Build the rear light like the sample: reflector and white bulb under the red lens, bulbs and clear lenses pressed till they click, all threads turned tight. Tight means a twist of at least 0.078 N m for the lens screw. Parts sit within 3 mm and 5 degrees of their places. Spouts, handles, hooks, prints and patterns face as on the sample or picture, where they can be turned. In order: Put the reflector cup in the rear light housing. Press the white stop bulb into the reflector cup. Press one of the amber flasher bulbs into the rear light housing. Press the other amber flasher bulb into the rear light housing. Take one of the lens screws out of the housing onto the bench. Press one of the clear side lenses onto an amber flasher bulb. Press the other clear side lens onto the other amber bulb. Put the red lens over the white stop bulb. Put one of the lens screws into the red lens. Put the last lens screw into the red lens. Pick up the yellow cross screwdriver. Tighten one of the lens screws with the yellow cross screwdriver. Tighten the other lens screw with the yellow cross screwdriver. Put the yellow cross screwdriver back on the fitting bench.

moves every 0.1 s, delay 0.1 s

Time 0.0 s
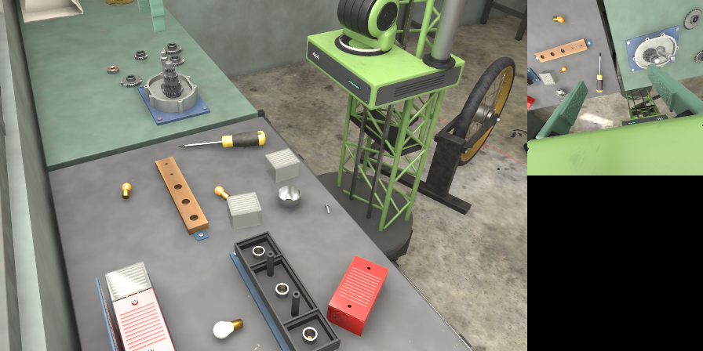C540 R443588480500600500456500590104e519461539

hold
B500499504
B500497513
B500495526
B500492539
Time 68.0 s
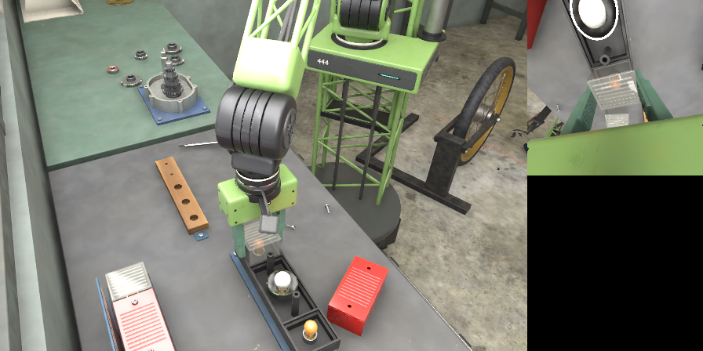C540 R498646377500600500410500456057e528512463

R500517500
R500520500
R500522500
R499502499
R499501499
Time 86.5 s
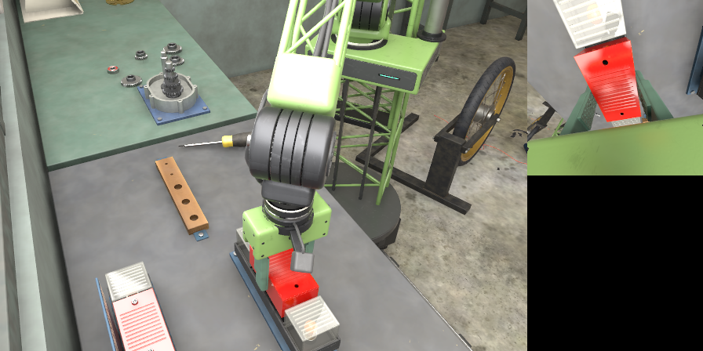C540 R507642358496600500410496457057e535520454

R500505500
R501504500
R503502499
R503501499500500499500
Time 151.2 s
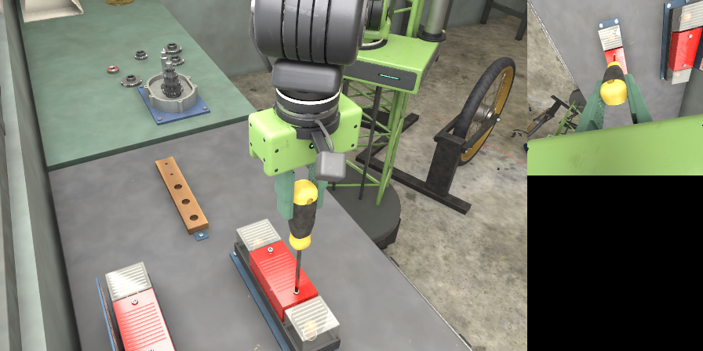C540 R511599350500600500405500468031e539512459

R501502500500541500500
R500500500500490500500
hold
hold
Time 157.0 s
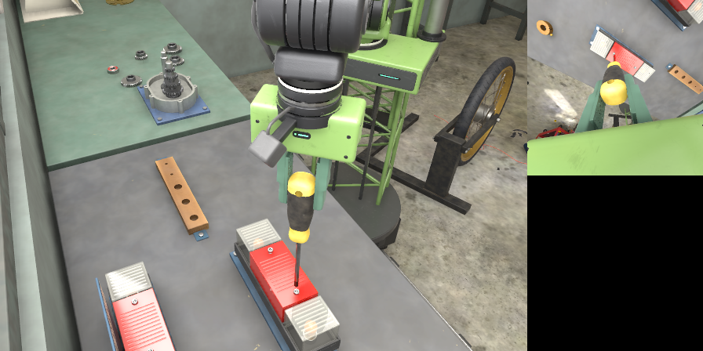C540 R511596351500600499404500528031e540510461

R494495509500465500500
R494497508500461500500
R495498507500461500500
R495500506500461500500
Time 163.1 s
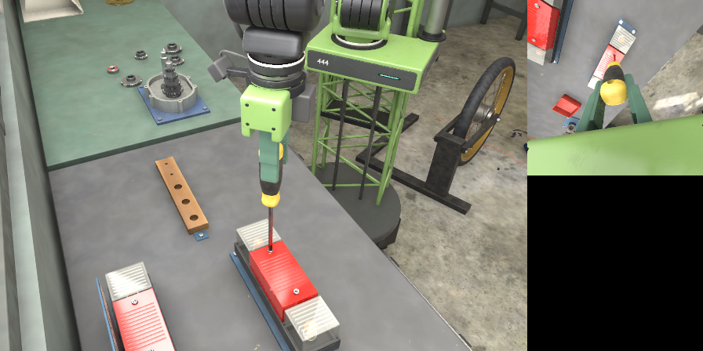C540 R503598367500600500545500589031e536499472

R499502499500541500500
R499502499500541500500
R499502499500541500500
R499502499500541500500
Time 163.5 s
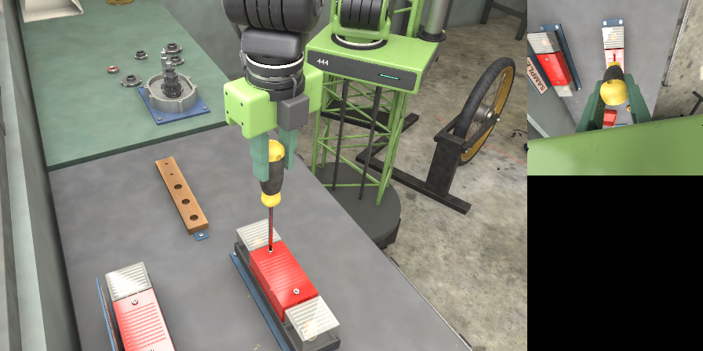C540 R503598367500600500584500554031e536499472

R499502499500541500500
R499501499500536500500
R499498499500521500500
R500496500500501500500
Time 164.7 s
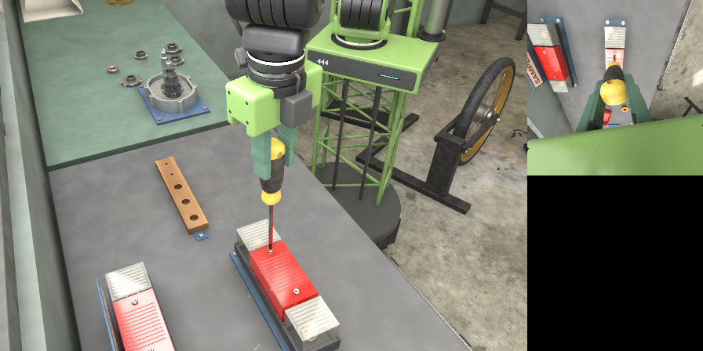C540 R503597367500600500569500572031e536499472

R500499501500460500500
R500500502500461500500
R500500502500461500500
R500500501500460500500
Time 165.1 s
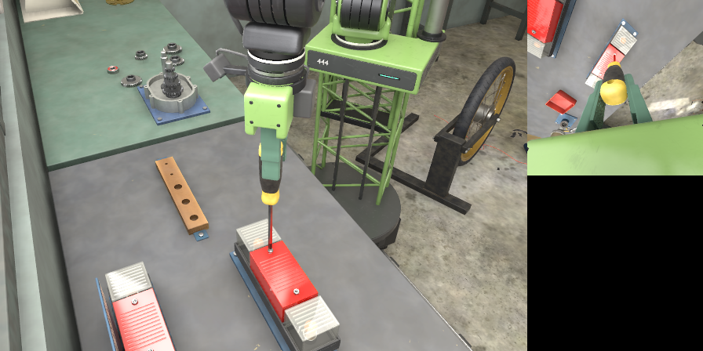C540 R504597368500600500508500600031e536498473

R500500501500460500500
R499500501500461500500
R499499502500461500500
R499500501500460500500
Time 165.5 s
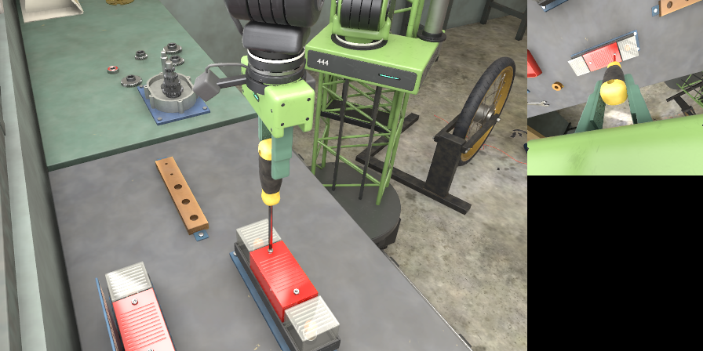C540 R503597368500600500457500590031e536498473

R499500501500460500500
R498500500500460500500
R498499501500460500500
R499499501500461500500
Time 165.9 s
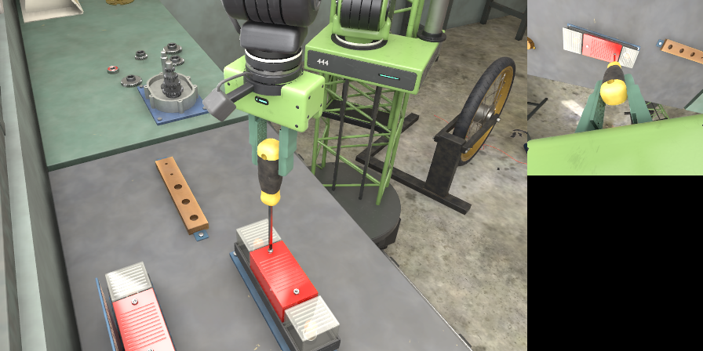C540 R503597368500600500413500549031e536498473

R499500500500461500500
R499500499500460501500
R498500499500460501500
R499500500500461500500
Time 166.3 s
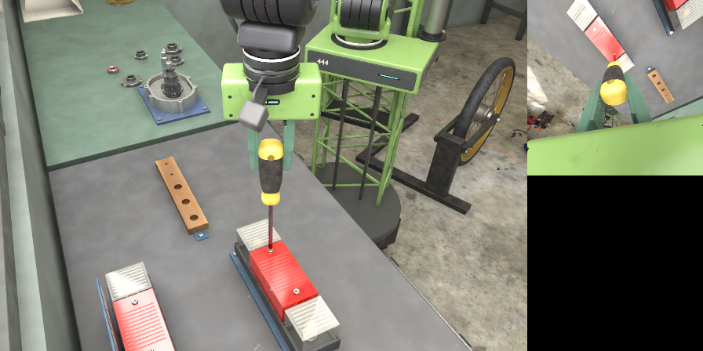C540 R502597368500600500401500483031e536498473

R499500500500461500500
R499500499500460500500
R499499499500460500500
R499500499500461500500
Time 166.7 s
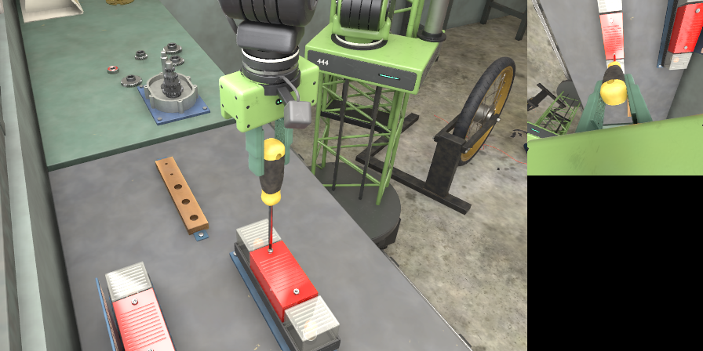C540 R502597368500600500428500430031e535498473

R500500499500461500500
R500500498500460500500
R500501498500464500500
R500503499500479500500
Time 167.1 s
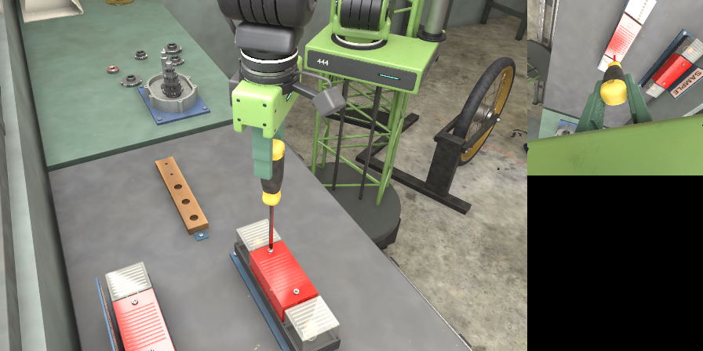C540 R502597367500600500480500402031e535499472

R500505500500493500500
R500505500
hold
hold
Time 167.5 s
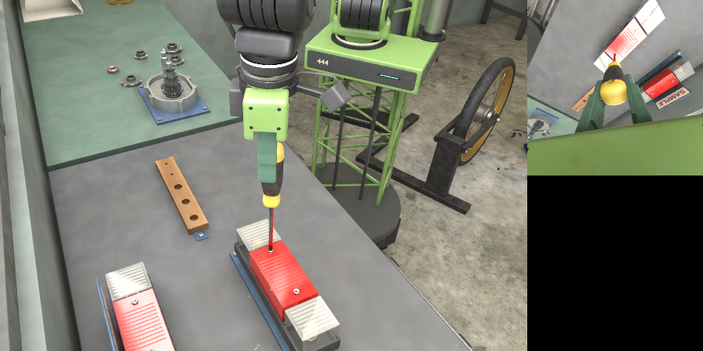C540 R502598367500600500492500400030e535499472

R500503500500517500500
R500503501500534500500
R500503501500540500500
R500503501500540500500
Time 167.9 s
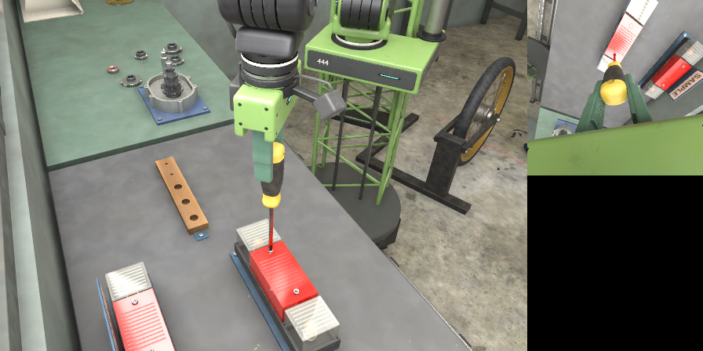C540 R502598368500600500461500408030e535499472

R500502501500541500500
R501502501500541500500
R501502501500541500500
R501502501500541500500
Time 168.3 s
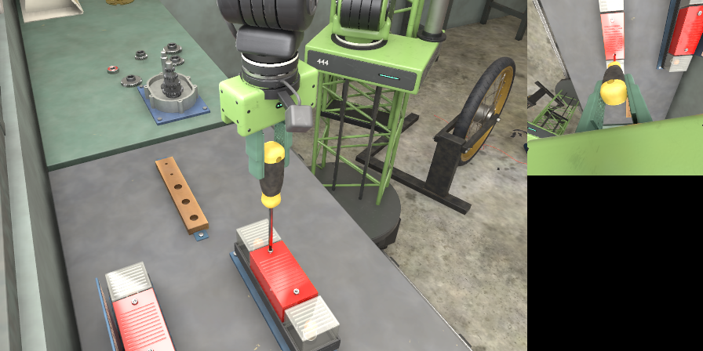C540 R502598368500600500412500453031e535498473

R501502501500541500500
R501502500500540500500
R501502500500540500500
R501502500500541500500
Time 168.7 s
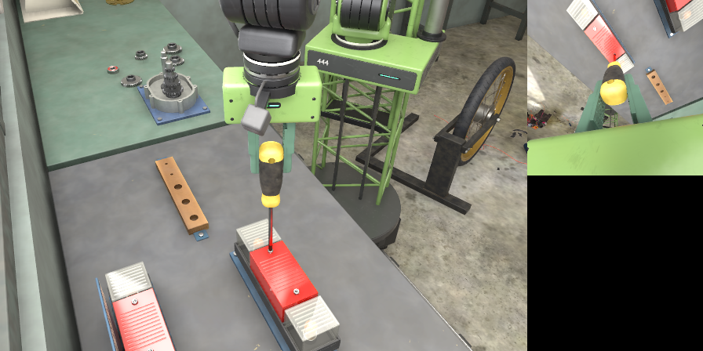C540 R502598369500600500401500511031e536498473

R501502500500541500500
R502502499500541500500
R501502499500541500500
R501502499500540500500
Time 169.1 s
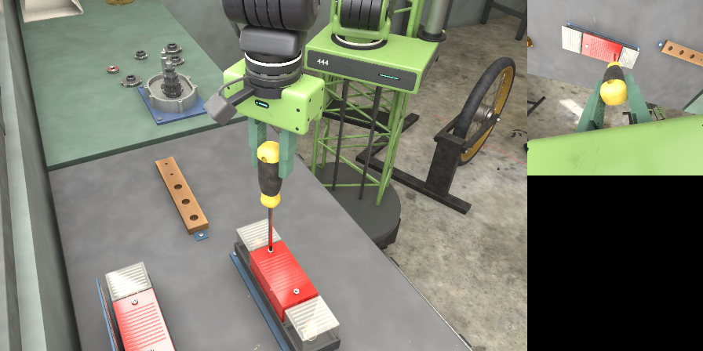C540 R503598368500600500425500566031e536498473

R501502499500540500500
R501502499500541500500
R501502499500541500500
R501502499500541500500
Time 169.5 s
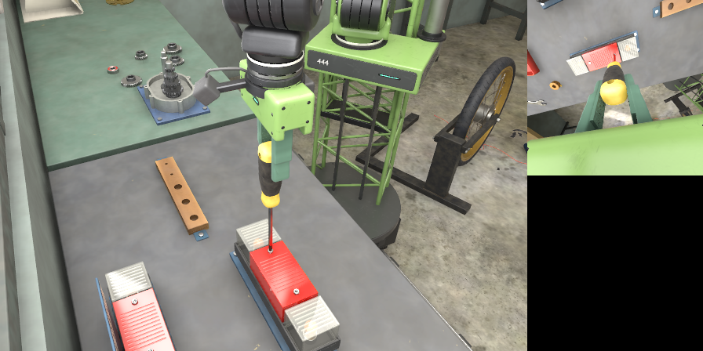C540 R503598368500600500468500595031e536498473

R501502498500541500500
R500502498500541500500
R500502498500540500500
R500502499500540500500
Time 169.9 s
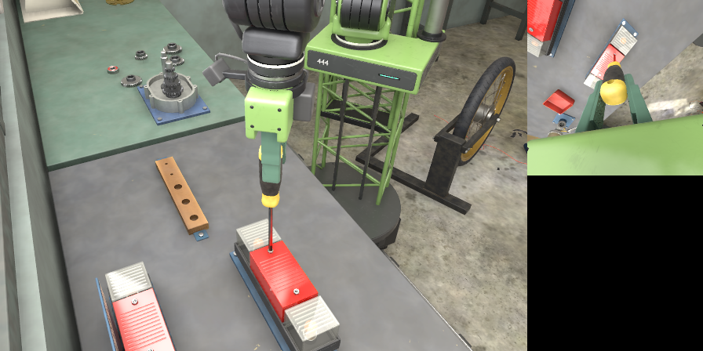C540 R503599367500600500535500594031e536499472

R500502499500541500500
R499502499500541500500
R499502499500541500500
R499502499500541500500
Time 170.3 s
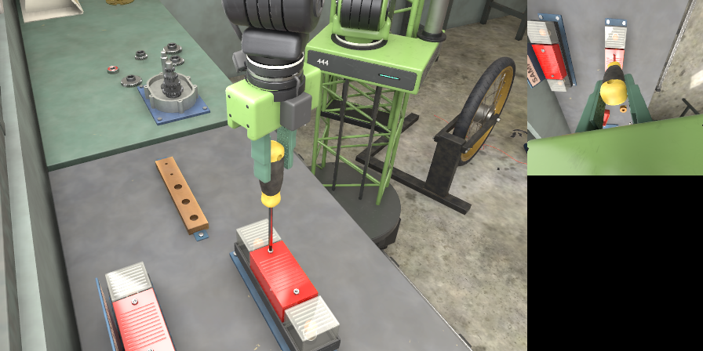C540 R503599367500600500577500564031e536499472

R499502499500541500500
R499502499501541500500
R499501499500540500500
R499499499500527500500
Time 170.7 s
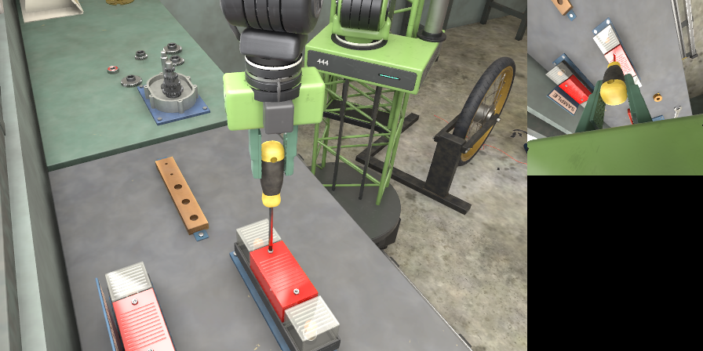C540 R503599367500600500600500501031e536499471

R500496500500509500500
R501496500500486500500
R502498501500468500500
R501500500500461500500
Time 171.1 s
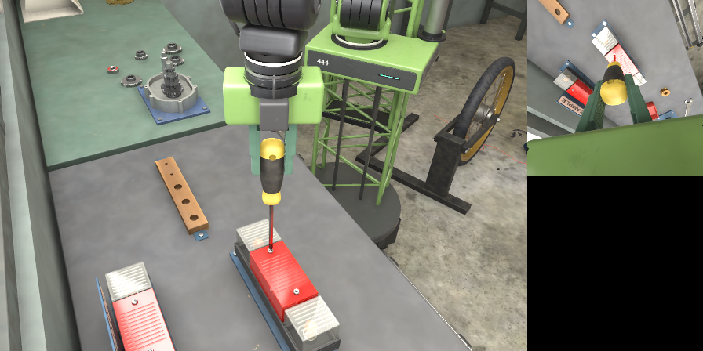C540 R503597367500600500600500509031e536499472

R501500500500460500500
R501499501500460500500
R501500501500460500500
R501500501500461500500
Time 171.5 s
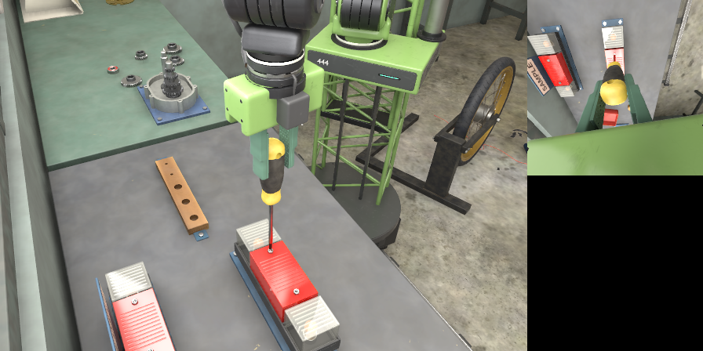C540 R503597367500600500577500564031e536499472

R501500502500461500500
R501499502500460500500
R500500501500460500500
R500500501500461500500
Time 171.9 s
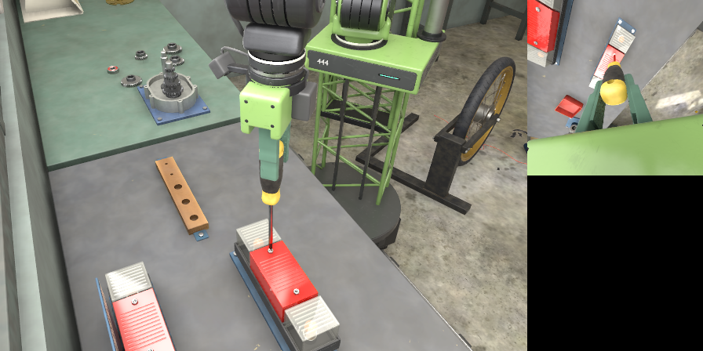C540 R504597367500600500527500596031e536498472

R499500502500461500500
R499500502500460500500
R499500501500460500500
R500500501500460500500
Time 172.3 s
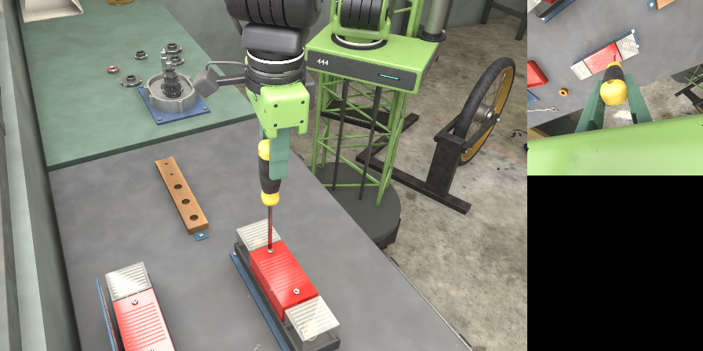C540 R503598368500600500460500592031e536498473

R499499501500461500500
R499499501500461500500
R499500501500460500500
R499500500500460500500
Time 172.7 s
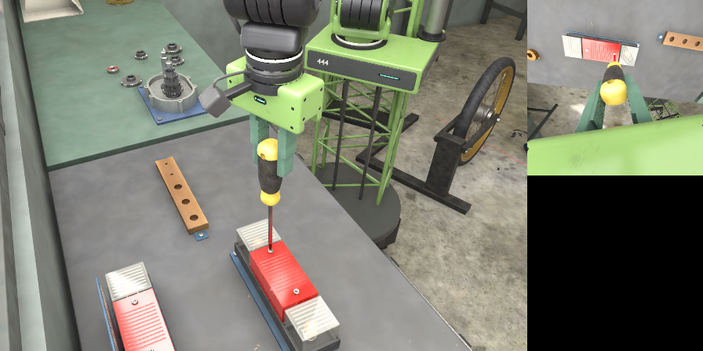C540 R503598368500600500420500560031e536498473

R498500500500461500500
R498500500500461500500
R499500500500460500500
R499500500500460500500
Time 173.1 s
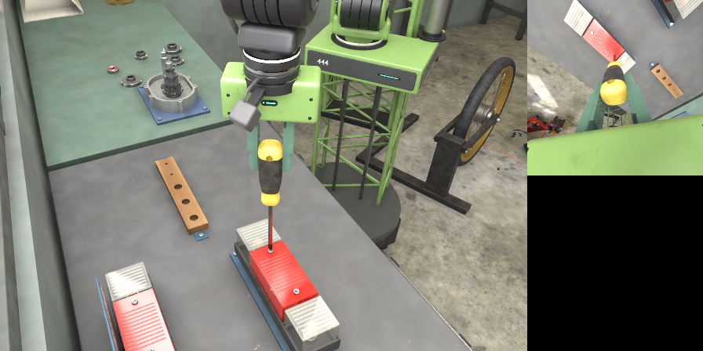C540 R502598368500600500400500504031e536498473

R499500500500460500500
R498499499500460500500
R499499499500461500500
R499500499500461500500
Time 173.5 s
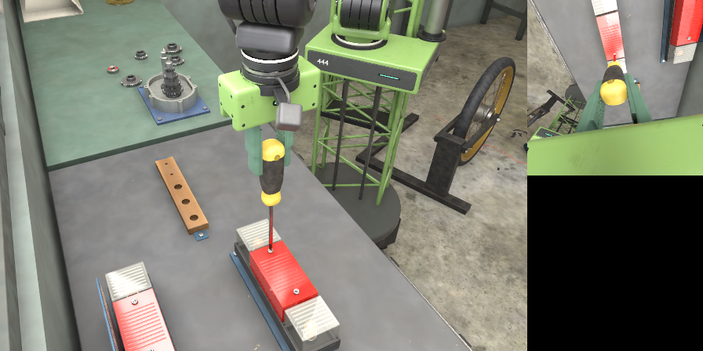C540 R502597368500600500416500446031e535498473

R499500499500460501500
R499500498500460500500
R500500498500461500500
R500500499500462500500
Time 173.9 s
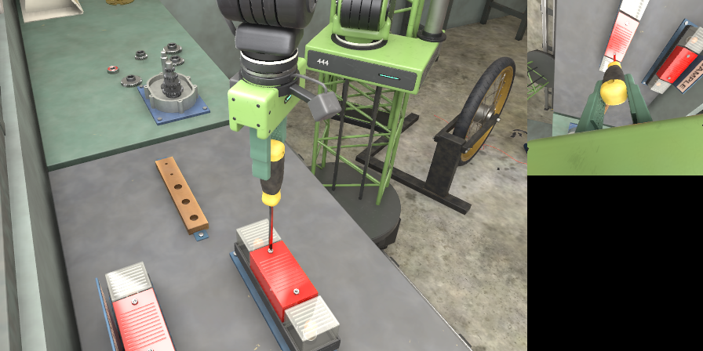C540 R502598368500600500462500408031e535499472

R500502500500474500500
R500506500500490500500
R500505500500498500500
R500502500
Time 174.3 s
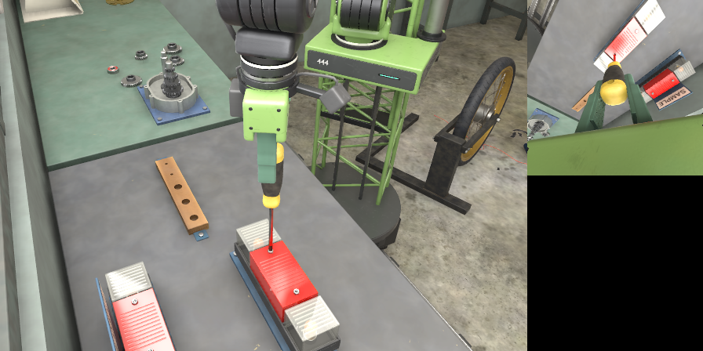C540 R502599368500600500492500400031e535499472

hold
hold
R500502500500517500500
R500502501500534500500
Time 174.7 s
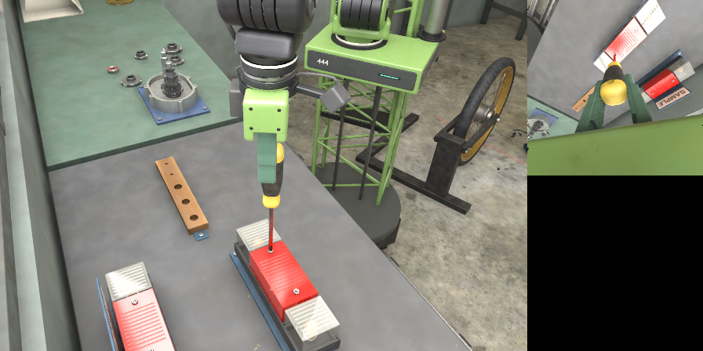C540 R501599368500600500482500402030e535499472

R500502501500540500500
R501502501500541500500
R501502501500541500500
R501502501500541500500
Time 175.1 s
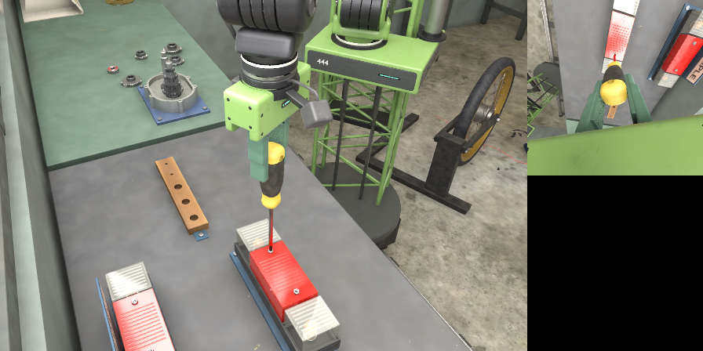C540 R502599368500600500435500424030e535499472

R501502501500541500500
R501502501500540500500
R501502501499540500500
R501502500500541500500
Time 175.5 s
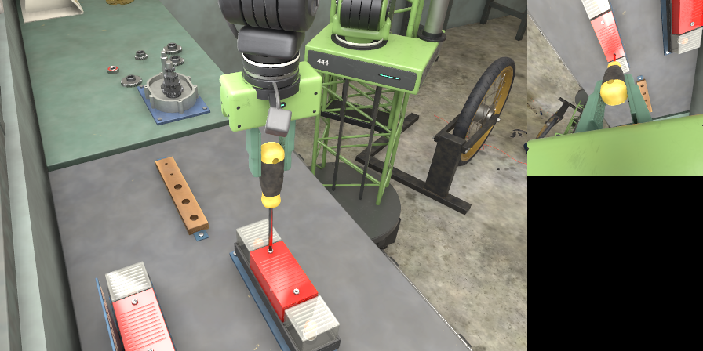C540 R502599369500600500402500481030e536498473

R501502500500541500500
R501502499500541500500
R501502500500541500500
R501502499500540500500
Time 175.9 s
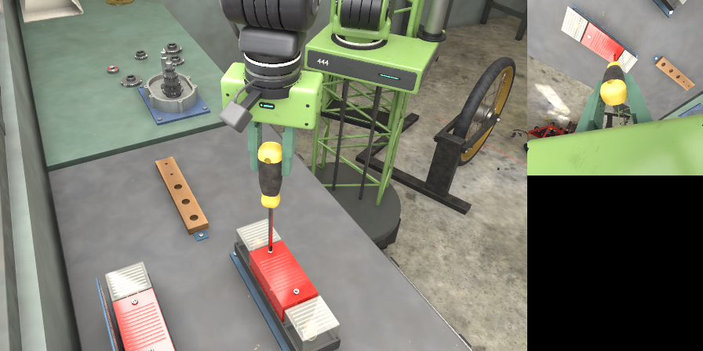C540 R503599369500600500406500534030e536498473

R502502499500540501500
R501502499500541501500
R501502499500541500500
R500502499500540500500
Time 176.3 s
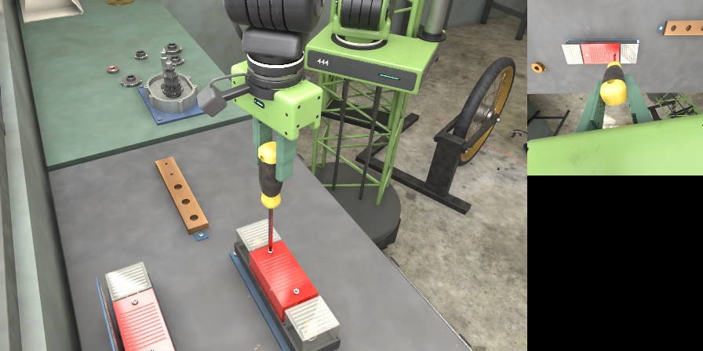C540 R503599368500600500442500581030e536498472

R501502499500540501500
R501502499500540501500
R500502499500540500500
R499502498500541500500
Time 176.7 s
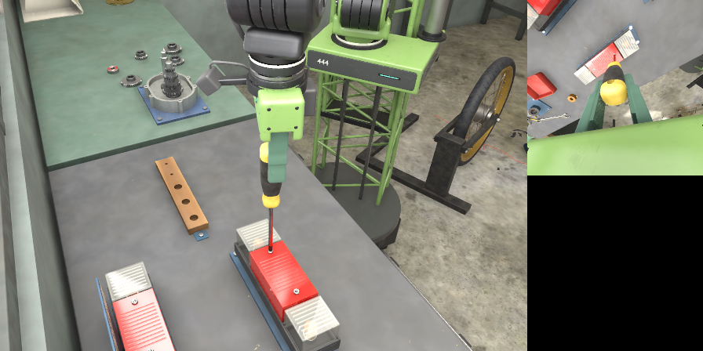C540 R504599368500600500498500600030e536498472

R500502498500541500500
R500502499500540501500
R500502499500540500500
R499502499500541500500
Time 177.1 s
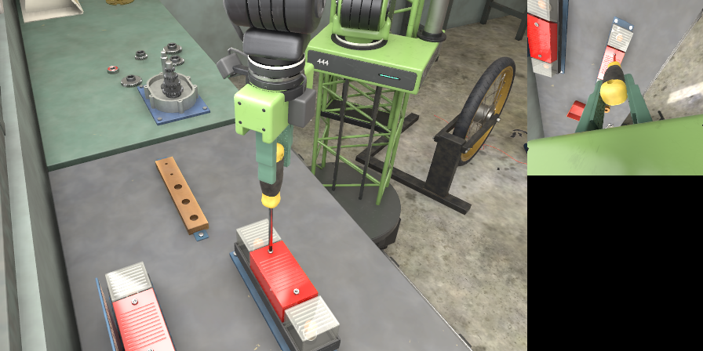C540 R504599367500600500555500584030e536499472

R499502499500541500500
R499502499501540500500
R499502499501540500500
R499502499500541500500
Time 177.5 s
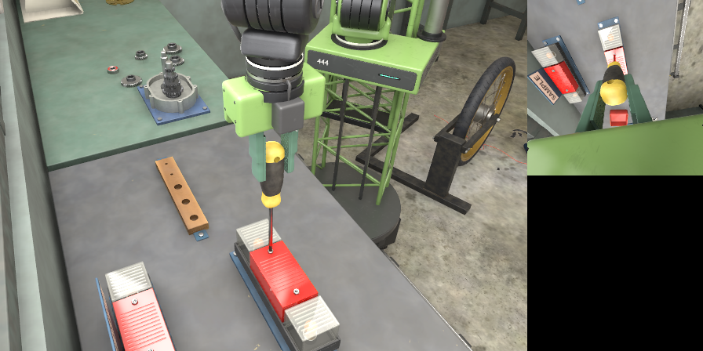C540 R503599367500600500595500530030e536499471

R499501500500540500500
R499499500500527500500
R500496500500508500500
R501496500500486500500
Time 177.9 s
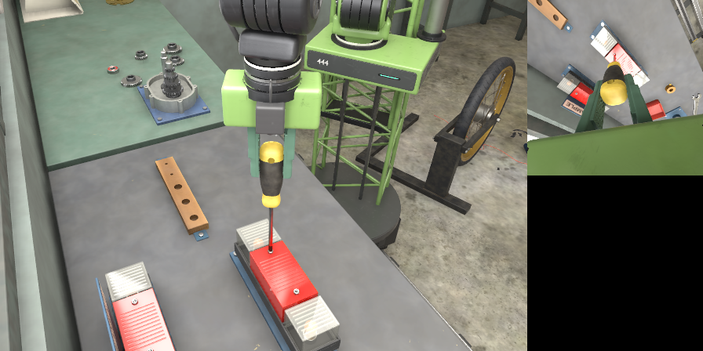C540 R503599367500600500600500492031e536499472

R501498500500469500500
R501500500500461500500
R502499501500460500500
R502499501500460500500
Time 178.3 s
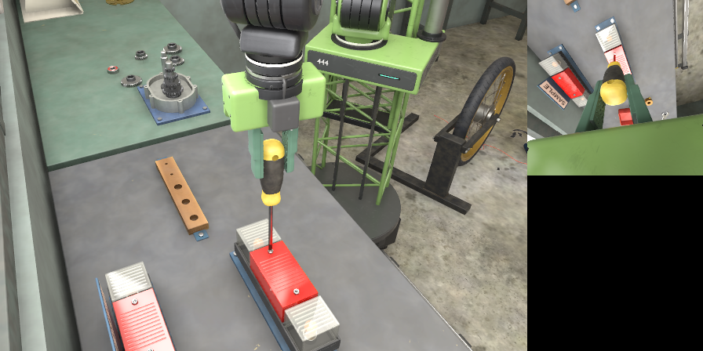C540 R503598367500600500589500545031e536499472

R501500501500460500500
R500500501500460500500
R500500501500461500500
R501500501500461500500
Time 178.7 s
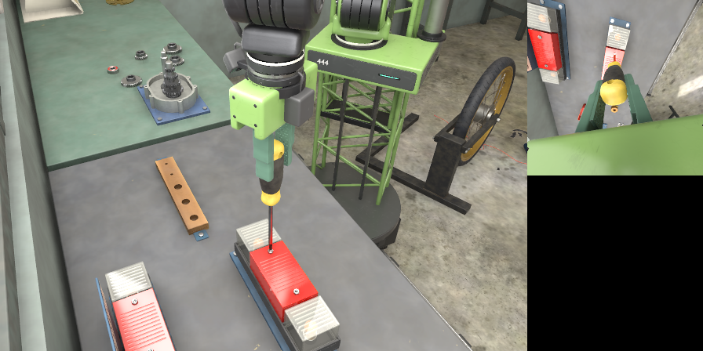C540 R503598367500600500554500584031e536499472

R501500502500460500500
R500500502500460500500
R499500501500461500500
R499500501500461500500
